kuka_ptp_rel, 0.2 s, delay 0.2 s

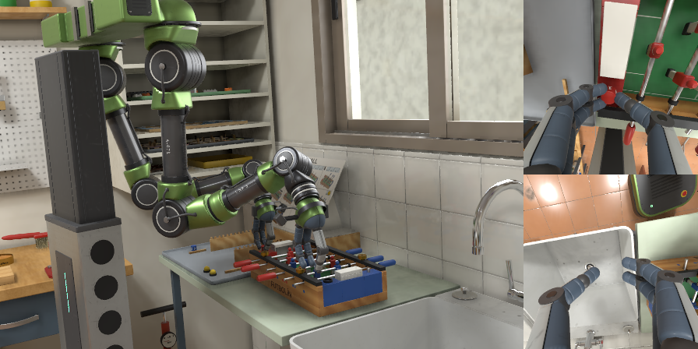R joints 58 -11 128 -27 -87 -141, 217 -536 197, 0 0 -100, 24 97 0, 31, tips 0 -24 145, 12 24 146, -12 24 146. L joints -29 9 93 34 -90 113, 447 -48 111, -2 8 -100, -18 -98 -7, 9, tips 0 13 144, 12 -13 146, -12 -13 146. Torso joints 790. Base. Camera -653 -1521 589, 60 79 -13, 79 -61 -7

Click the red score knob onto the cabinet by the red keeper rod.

R: PTP_REL {A1 -0.12, A2 0.08, A3 -0.09, A4 -0.09, A5 -0.05, A6 0.08}
R: GRIP(31.5)
L: PTP_REL {A1 0.01, A2 0.04, A3 -0.84, A4 0.02, A5 0.62, A6 -0.43}
L: GRIP(0.0)
